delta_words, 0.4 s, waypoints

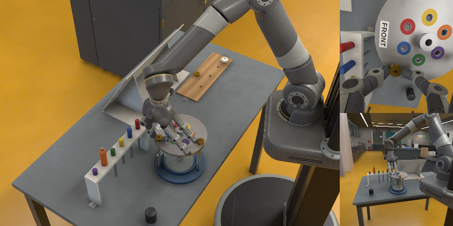R -35 1223 1047, 0 100 0, 88 0 -47, 21, tips 0 -25 177, 30 125 157, 0 19 177, -30 126 156. Base. Camera 1431, 0 73 69, 100 0 0

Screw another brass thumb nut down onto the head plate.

R left 1 down 1 near 2 cw 49 close 15t500505498i500502498m500487495r500500500 B500500500
